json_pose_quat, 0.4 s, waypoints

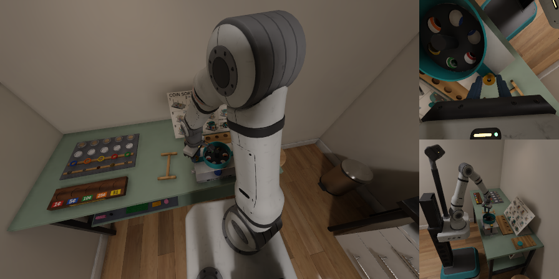R 383 154 147, 0 0 -100, -82 57 0, 32. Base. Camera -1 139 748, 63 -9 -77, -14 -99 0
{"arm": {"position": [0.383, 0.154, 0.147], "rotation": [0.000, -0.461, 0.887, 0.002], "gripper": 0.032}, "base": [0.000, 0.000, 0.000]}

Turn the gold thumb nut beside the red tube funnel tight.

{"arm": {"position": [0.384, 0.154, 0.147], "rotation": [-0.001, -0.805, 0.593, 0.001]}}
